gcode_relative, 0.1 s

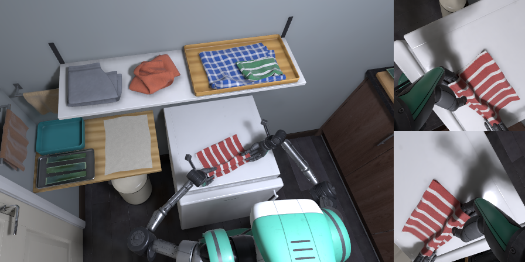R 514 -75 49, -16 88 -45, 27 -40 -88, 25, tips 15 27 125, 21 67 126, 4 67 126, -13 67 121, -27 69 109. L 457 108 49, 32 -84 -45, -3 -48 88, 25, tips 15 -27 124, 21 -67 126, 4 -67 126, -13 -67 122, -28 -69 109. Base. Camera 18 328 1360, 45 -12 -88, -19 -98 4

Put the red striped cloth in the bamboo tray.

T1 G91 G1 X-1.2 Y-0.9 Z0.3
T2 G91 G1 X-1.0 Y0.2 Z-0.2 A0.0 B0.0 C0.0 S25.5
